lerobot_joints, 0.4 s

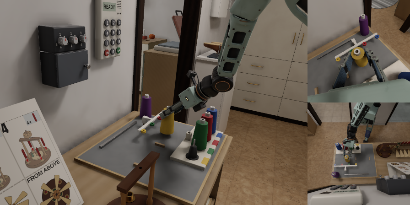R joints -36 50 -37 119 -26 -34 -134, 644 47 114, 73 5 -68, 8 -100 1, 45. Torso joints 369. Base. Camera 4 717 499, 69 -63 -35, -65 -76 8
{"j1.pos": -36.0, "j2.pos": 50.0, "j3.pos": -37.0, "j4.pos": 119.2, "j5.pos": -26.1, "j6.pos": -34.0, "j7.pos": -134.3, "grip.pos": 33, "t1.pos": 368.6, "forward.pos": 0.0, "left.pos": 0.0, "turn_left.pos": 0.0}

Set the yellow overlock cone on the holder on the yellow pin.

{"j1.pos": -50.2, "j2.pos": 37.8, "j3.pos": -45.0, "j4.pos": 128.2, "j5.pos": -18.2, "j6.pos": -23.0, "j7.pos": -135.1, "grip.pos": 26, "t1.pos": 368.6, "forward.pos": 0.0, "left.pos": 0.0, "turn_left.pos": 0.0}
